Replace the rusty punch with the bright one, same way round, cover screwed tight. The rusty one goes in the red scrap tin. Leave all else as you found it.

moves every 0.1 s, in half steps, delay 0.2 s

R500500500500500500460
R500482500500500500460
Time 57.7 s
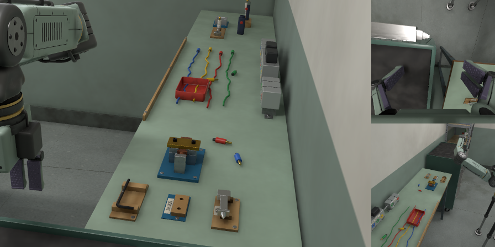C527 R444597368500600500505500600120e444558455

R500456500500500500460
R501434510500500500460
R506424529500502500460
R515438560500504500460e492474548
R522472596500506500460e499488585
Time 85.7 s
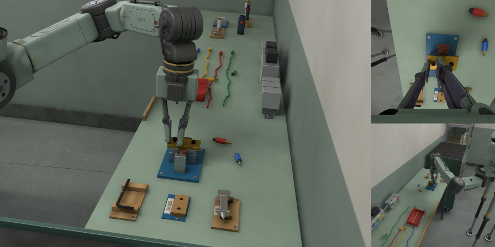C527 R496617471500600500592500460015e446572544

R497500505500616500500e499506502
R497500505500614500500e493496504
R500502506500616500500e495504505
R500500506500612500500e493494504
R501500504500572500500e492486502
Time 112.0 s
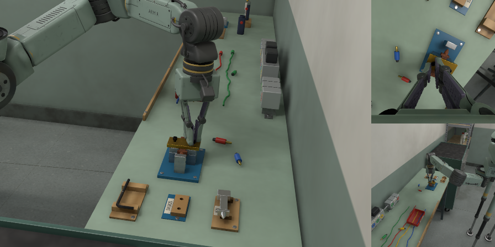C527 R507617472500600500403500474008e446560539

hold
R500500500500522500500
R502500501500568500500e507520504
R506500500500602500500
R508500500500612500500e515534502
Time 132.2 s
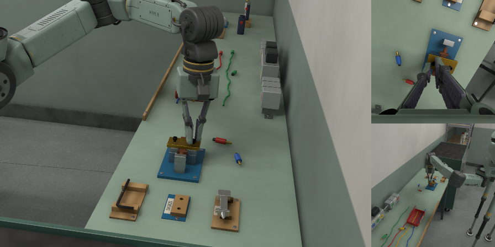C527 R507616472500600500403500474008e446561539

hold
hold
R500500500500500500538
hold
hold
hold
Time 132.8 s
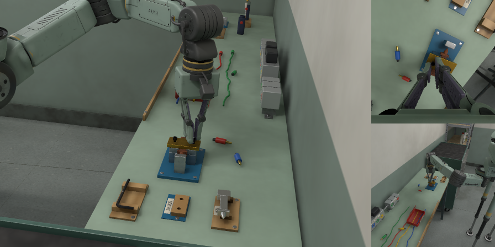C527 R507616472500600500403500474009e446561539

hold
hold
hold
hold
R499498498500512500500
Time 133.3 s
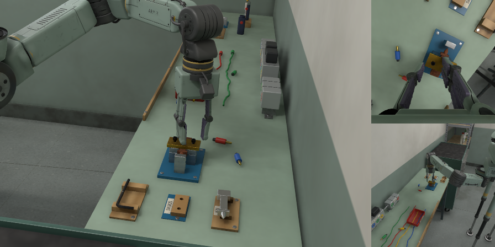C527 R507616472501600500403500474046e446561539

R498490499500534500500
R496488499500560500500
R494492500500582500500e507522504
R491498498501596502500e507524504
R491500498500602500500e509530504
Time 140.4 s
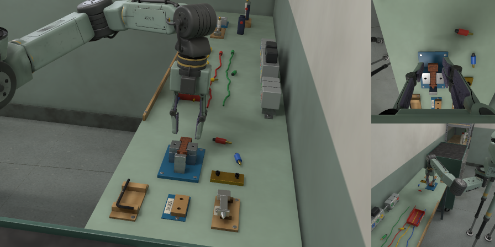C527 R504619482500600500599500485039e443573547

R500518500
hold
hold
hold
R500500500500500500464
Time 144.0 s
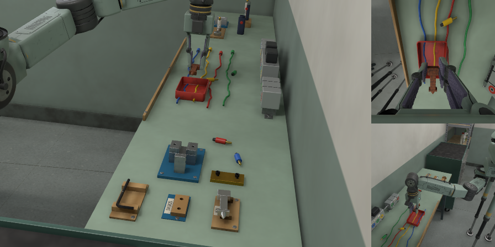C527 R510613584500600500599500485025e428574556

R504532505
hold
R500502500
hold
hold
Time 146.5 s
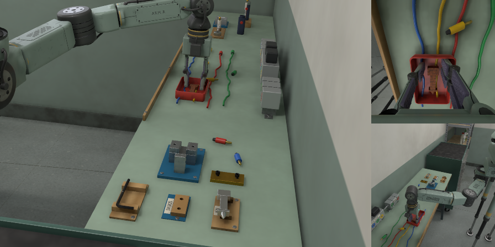C527 R510629587500600501599500486037e426583558

R501436489500494500500e508460492
R502422470500484500500e504458491
R505436443500466500500e494466493
R510462408499444498500e485478500
R510486387499430498500e488490503
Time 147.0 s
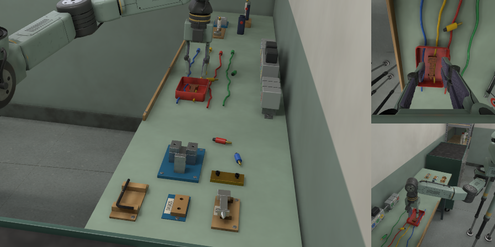C527 R511614580500600501600500499037e426574556

R511498381498426499500e494494502
R512500378498426499500e503492497
R510502379498426499500e511490493
R512502376498426499500e518486489
R513500380496426499500e523484485
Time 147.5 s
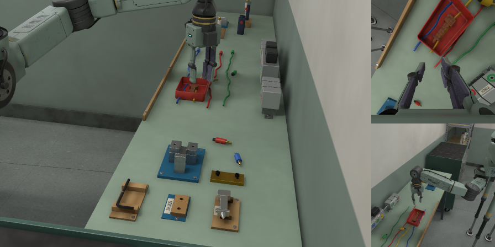C527 R514612545502600502574498567037e425571556

R511500381496428499500e528482482
R510502379496428499500e533480478
R513500380498426499500e538476473
R513500382498426499500e541474468
R511500381496426499500e544474463
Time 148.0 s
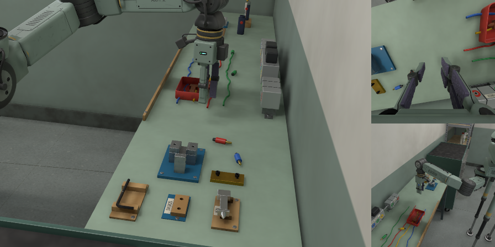C527 R516612513502600501515498599037e433565551

R510500379496426499500e550486461
R512498378497426497500e557500459
R512500378497426497500e558494453
R511500383496426499500e558500449
R511500381496426499500e561506444
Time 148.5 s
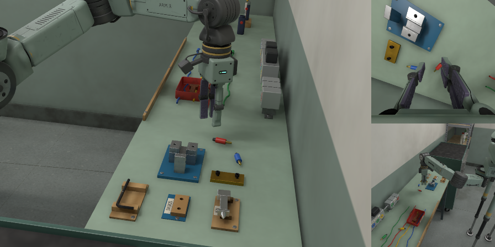C527 R519612483503600501455501589037e447561539

R511500383496426499500e558500438
R510500387495428497500e557508436
R509500392497434497500e552508434
R510502402498440499500e542498434
R508510417498448499500e532494441
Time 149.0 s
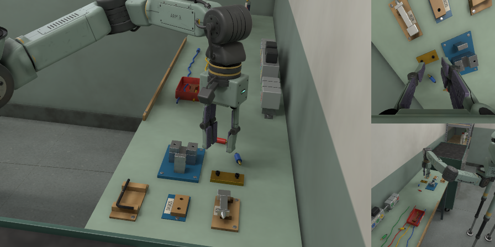C527 R521612452504600500409504542037e462562521

R505524436496460499500e522500459
R505534457498472499500
R502538477498484499500
R500532492
hold
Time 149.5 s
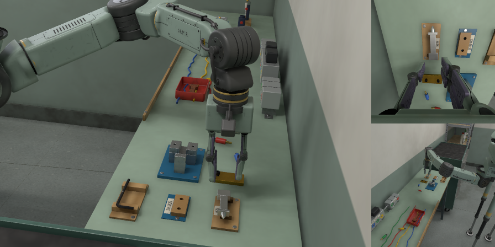C527 R522620436505600500401505509037e469563511

R500504500500500500500
hold
hold
R501512502498500499500
R501526504496498499500
R501528504
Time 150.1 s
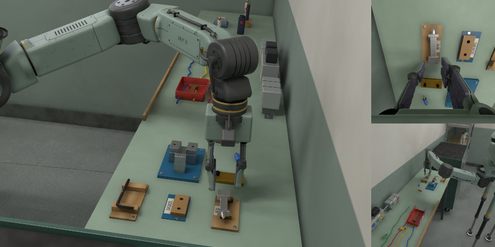C527 R523621436505600500401505509037e469565511

R500522500498500501500
hold
hold
hold
R500500500
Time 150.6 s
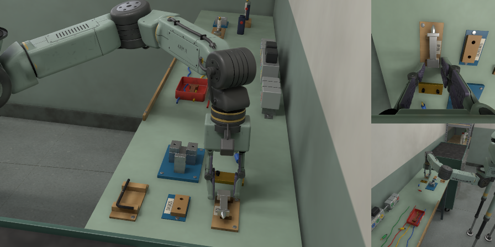C527 R523627436505600498400505508037e469567513

R500500500500500500463
hold
hold
hold
hold
hold
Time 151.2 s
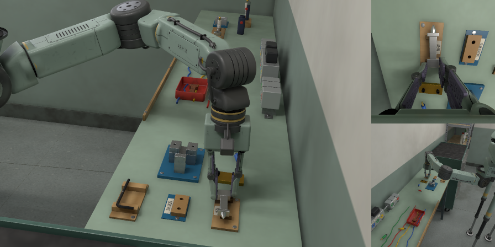C527 R523627436505600498400505508026e469567513

hold
hold
R500498500
R500484500
R501464502
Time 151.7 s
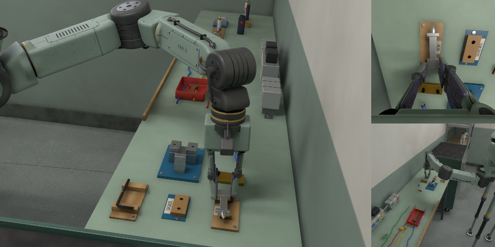C527 R523626436505600498400505508025e469567513

R498446507e489470499
R493438519
R480452547501502502500
R467472577501504504500
R461490592501504504500e448492575
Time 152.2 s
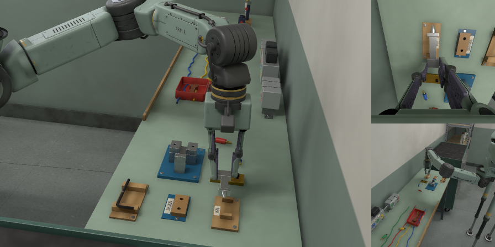C527 R521614441505600498401505509025e465561516

R458496597501502504500
R459500592503502503500
R462502589503504503500
R466500578501504504500e448502552
R471500566501502504500
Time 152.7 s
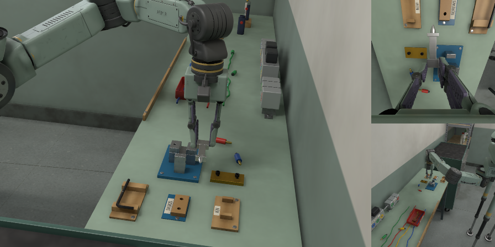C527 R510613466503600499401503512025e451562536

R475502559
R480508549501502504500
R486516533
R492524517
R498516507
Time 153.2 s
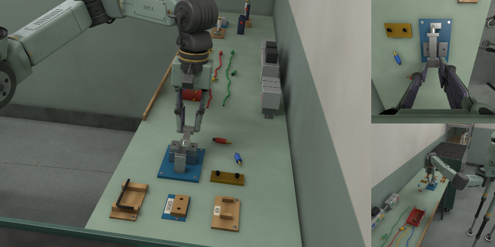C527 R504615481500600500401500514025e441564545

hold
hold
R499500498
hold
R500506500496500495500
R500514500495500491500
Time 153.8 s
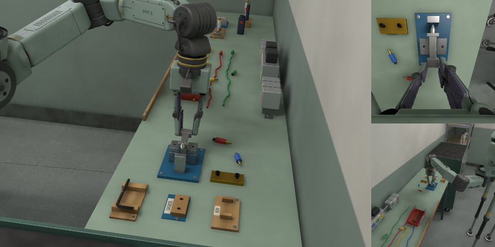C527 R504617482500600500401500514025e440565546

R498518501
R499516498e495502504
R500516500
R500514500
R500508500
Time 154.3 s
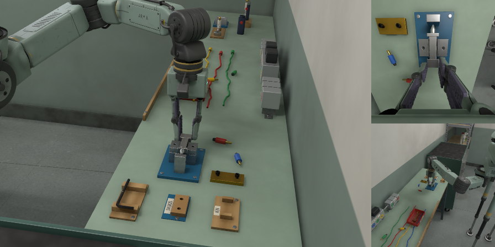C527 R503621482504600498401504514025e438567548

hold
hold
R500502500499500498521
hold
hold
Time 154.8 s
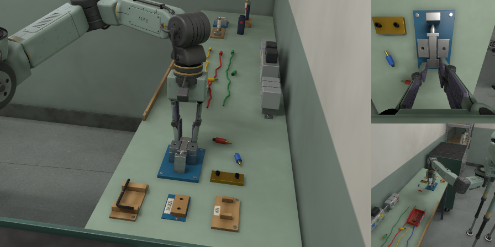C527 R503622482505600498401505514027e438567548

hold
hold
hold
R500486500
R500460500
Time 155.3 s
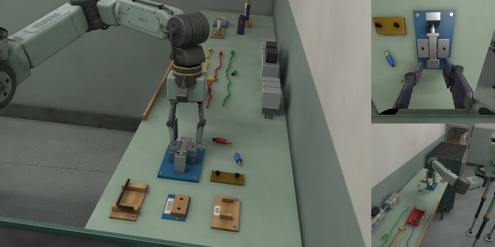C527 R503622482505600498401505514046e438568548

R509450489502520501500
R529460469504556501500e541494470
R544476450504584501500e562504456
R550490442504598501500e571516449
R554498439504606501500e573522442
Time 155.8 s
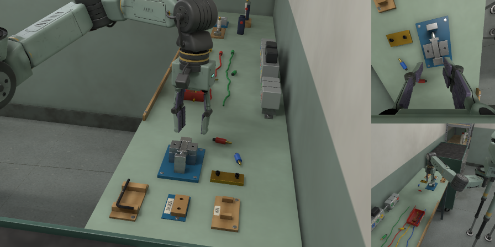C527 R509613476503600498413504549046e446566542

R558502438504610501500e570522437
R554506441502606501500e562520437
R551514444502600501500e554522439
R540530456502582501500e541526453
R524546475502546499500e521530480
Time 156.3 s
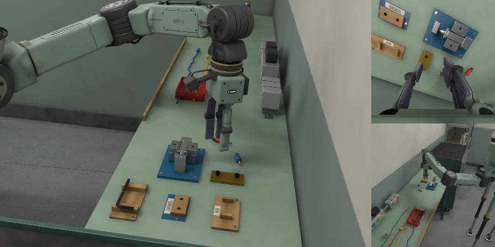C527 R524614458500600500500500600046e464572525

R511550489499522498500e508526498
R503544497
R500530500
hold
hold
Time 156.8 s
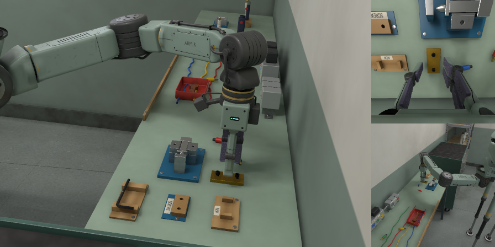C527 R527625456500600500515500599046e467578522

hold
R501514502
R499526502
R499528502
R500520500
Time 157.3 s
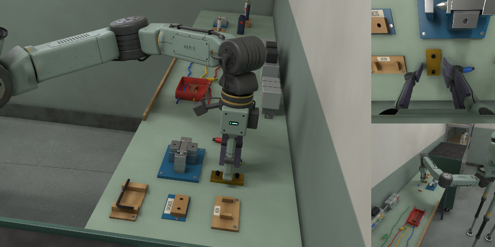C527 R526628456500600500515500599046e467580523

R500510500
hold
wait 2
R500500500500500500483
hold
hold
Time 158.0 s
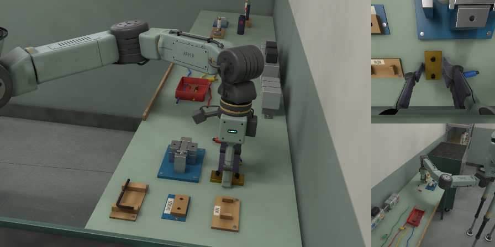C527 R526631456500600500515500599046e467581523

hold
hold
hold
hold
R500500500500500500490
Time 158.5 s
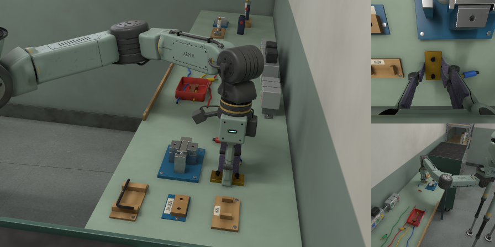C527 R526631456500600500515500599035e467581523

R500486500
R500460500
R497434503e496464495
R488414508e489450499
R466424520
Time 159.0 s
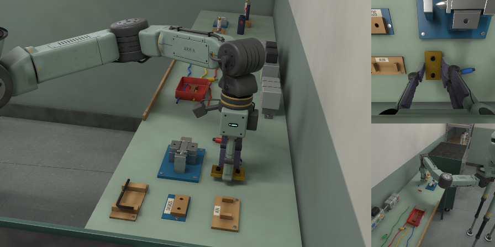C527 R526621457500600500515500599035e467577523

R440458537
R426484547e449494564
R425496546e438478563
R436500538e441470549
R445504532e451484541
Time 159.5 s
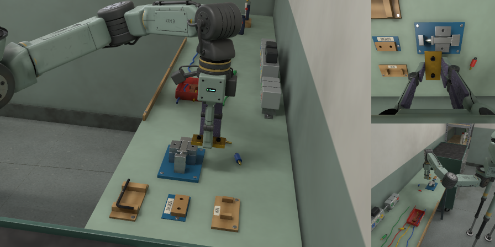C527 R511612466501600500515500599035e455570535

R461512523
R477522513
R491522505
hold
hold
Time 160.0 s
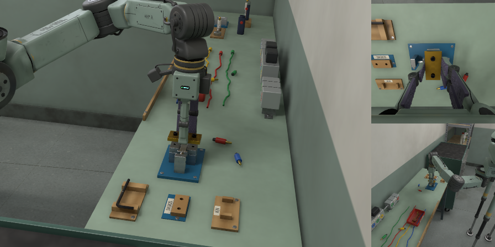C527 R502616471500600500515500599035e448570542

R500498500
hold
R500502500500498500500
R500508500
R500512500
R500510500
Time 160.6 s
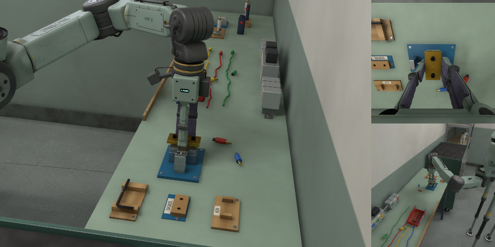C527 R502618471500600500514500599035e448571542

R500506500
hold
hold
R500500500500500500510
R500500500500500500506
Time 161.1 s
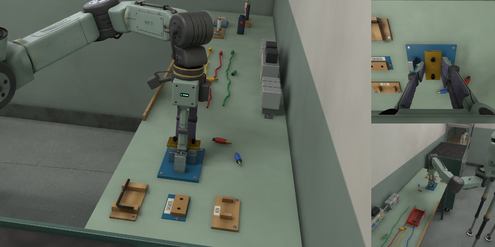C527 R502619471500600500514500599035e448572542

hold
hold
R500498500
R500486500
R502472499500492500500
R504474501500458500500e494470493
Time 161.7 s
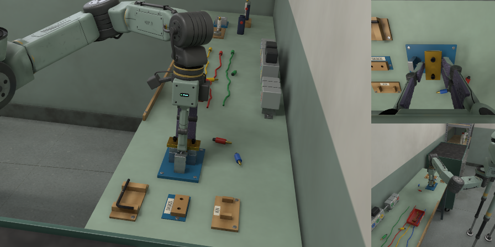C527 R502619471500600500514500599041e448571542

R507486502500424500500e490464494
R507494502500406500500e490466494
R509498502500400500500
R509500502500398500500
R509500502500398500500e501496498
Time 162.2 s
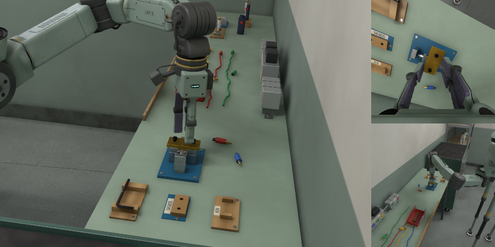C527 R503614472500600500458500591041e446563540

R509500502499398498500
R509502502500400500500e503500497
R509500502500402500500e505504496
R508502500500406500500e501494496
R506510500500430500500e497488497
